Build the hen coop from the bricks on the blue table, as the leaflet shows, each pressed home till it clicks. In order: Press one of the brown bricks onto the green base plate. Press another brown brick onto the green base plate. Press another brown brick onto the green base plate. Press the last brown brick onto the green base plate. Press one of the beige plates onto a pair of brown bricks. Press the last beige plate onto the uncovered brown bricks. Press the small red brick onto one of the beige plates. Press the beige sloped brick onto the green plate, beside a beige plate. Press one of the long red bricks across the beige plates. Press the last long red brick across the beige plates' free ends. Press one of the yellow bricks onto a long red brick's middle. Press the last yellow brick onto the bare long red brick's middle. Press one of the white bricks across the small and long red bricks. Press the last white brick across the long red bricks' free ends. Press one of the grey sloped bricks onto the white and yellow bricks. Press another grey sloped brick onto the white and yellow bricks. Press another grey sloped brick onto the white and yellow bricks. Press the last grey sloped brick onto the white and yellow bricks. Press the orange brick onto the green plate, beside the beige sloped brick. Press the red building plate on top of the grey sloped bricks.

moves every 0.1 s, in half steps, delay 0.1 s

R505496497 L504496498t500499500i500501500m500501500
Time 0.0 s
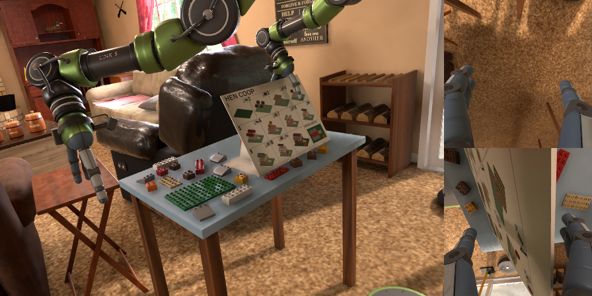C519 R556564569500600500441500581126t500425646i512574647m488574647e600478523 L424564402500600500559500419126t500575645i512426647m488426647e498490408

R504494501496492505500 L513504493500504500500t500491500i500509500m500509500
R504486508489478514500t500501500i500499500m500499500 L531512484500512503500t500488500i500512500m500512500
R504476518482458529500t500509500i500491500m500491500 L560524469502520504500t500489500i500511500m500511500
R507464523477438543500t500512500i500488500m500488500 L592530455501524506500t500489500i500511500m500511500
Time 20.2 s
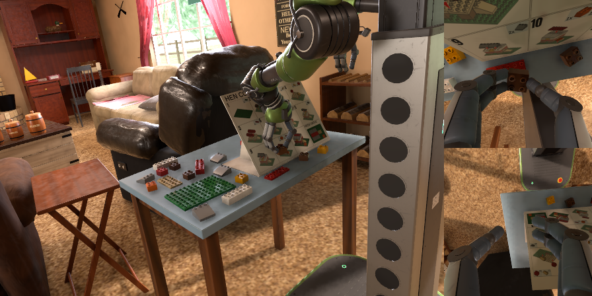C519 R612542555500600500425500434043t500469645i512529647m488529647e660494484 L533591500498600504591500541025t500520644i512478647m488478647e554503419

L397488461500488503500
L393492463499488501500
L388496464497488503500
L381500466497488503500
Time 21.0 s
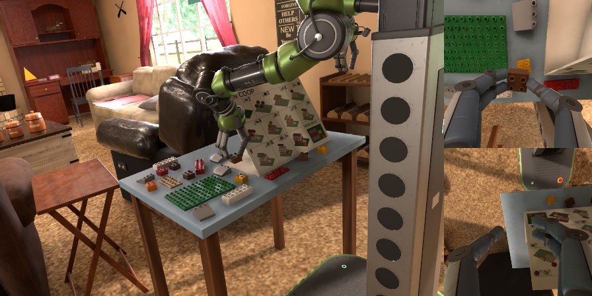C519 R612542556500600500425500434043t500469645i512529647m488529647e660494484 L494590489496600503584501555025t500520644i512478647m488478647e554507440

L371524483494490500500t500472487i500528488m500528488
L377530489494490500500
L392542495494492500500
L412550500494494500500
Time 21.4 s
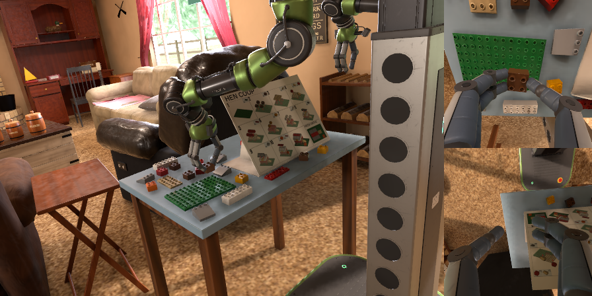C519 R612542556500600500425500434043t500469645i512529647m488529647e660494484 L472595486497600500580503559025t500520644i512479647m488479646e536509449

L445552503494496500500
L472546501494498500500
L493530502
hold
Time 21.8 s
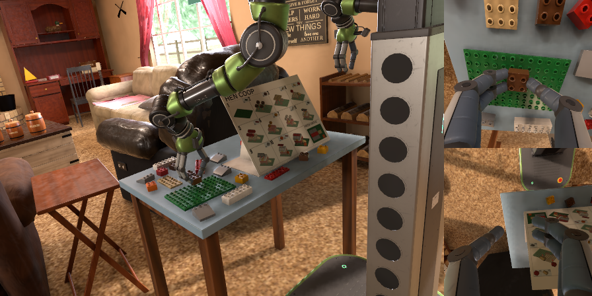C519 R612542556500600500425500434043t500469645i512529647m488529647e660494484 L465604487497600497580504560025t500520644i512479647m488479646e525507453

hold
hold
hold
hold
L496502499500500503500
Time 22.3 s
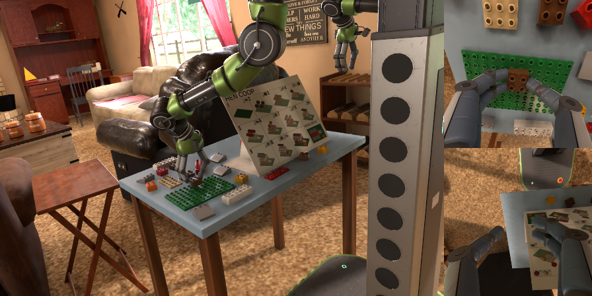C519 R612542556500600500425500434043t500469645i512529647m488529647e660494484 L465604487497600497580504560025t500520644i512479647m488479646e525507453

L493504499502500504500
L494506497
L497506497
L499508499
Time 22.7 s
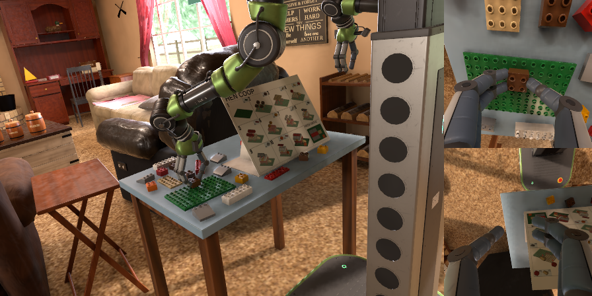C519 R612542556500600500425500434043t500469645i512529647m488529647e660494484 L464605487495600497580505560025t500520644i512479647m488479646e524507453

L500508500
hold
L500502503
L500502500
L499502499
